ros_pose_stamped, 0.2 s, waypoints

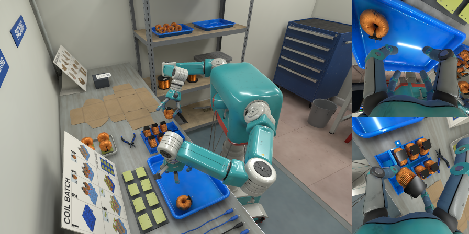R 415 4 946, 35 39 -85, 64 -76 -8, 55, tips 0 -36 123, 95 0 108, 0 33 123, -97 0 107. L 430 380 920, -14 -29 -95, 98 -17 -9, 69, tips 0 41 123, 41 0 123, 0 -42 123, -41 0 123. Base. Camera 510 957 1604, -11 -81 -58, -99 15 -2
right_pose: {position: {x: 0.4149, y: 0.0044, z: 0.9460}, orientation: {x: -0.908, y: -0.318, z: -0.240, w: 0.128}}
right_gripper: {position: 0.0551}
right_thumb: {thumb_x: 0.0000, thumb_y: -0.0355, thumb_z: 0.1227}
right_index: {index_x: 0.0954, index_y: 0.0000, index_z: 0.1084}
right_middle: {middle_x: 0.0000, middle_y: 0.0330, middle_z: 0.1230}
right_ring: {ring_x: -0.0971, ring_y: 0.0000, ring_z: 0.1071}
left_pose: {position: {x: 0.4296, y: 0.3799, z: 0.9201}, orientation: {x: 0.749, y: 0.642, z: -0.150, w: 0.066}}
left_gripper: {position: 0.0693}
left_thumb: {thumb_x: 0.0000, thumb_y: 0.0412, thumb_z: 0.1230}
left_index: {index_x: 0.0406, index_y: 0.0000, index_z: 0.1229}
left_middle: {middle_x: 0.0000, middle_y: -0.0415, middle_z: 0.1234}
left_ring: {ring_x: -0.0405, ring_y: 0.0000, ring_z: 0.1228}
base: {forward: 0.0000, left: 0.0000, turn_left: 0.000}

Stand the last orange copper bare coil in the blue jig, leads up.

right_pose: {position: {x: 0.4049, y: -0.0190, z: 0.9412}, orientation: {x: -0.948, y: -0.222, z: -0.212, w: 0.077}}
right_gripper: {position: 0.0404}
right_thumb: {thumb_x: 0.0000, thumb_y: -0.0111, thumb_z: 0.1138}
right_index: {index_x: 0.0985, index_y: 0.0000, index_z: 0.1053}
right_middle: {middle_x: 0.0000, middle_y: 0.0004, middle_z: 0.1081}
right_ring: {ring_x: -0.0984, ring_y: 0.0000, ring_z: 0.1058}
left_pose: {position: {x: 0.4243, y: 0.4229, z: 0.9042}, orientation: {x: 0.816, y: 0.573, z: -0.072, w: 0.030}}
left_gripper: {position: 0.0694}
left_thumb: {thumb_x: 0.0000, thumb_y: 0.0409, thumb_z: 0.1230}
left_index: {index_x: 0.0403, index_y: 0.0000, index_z: 0.1229}
left_middle: {middle_x: 0.0000, middle_y: -0.0414, middle_z: 0.1234}
left_ring: {ring_x: -0.0408, ring_y: 0.0000, ring_z: 0.1228}
base: {forward: 0.0001, left: 0.0000, turn_left: 0.000}
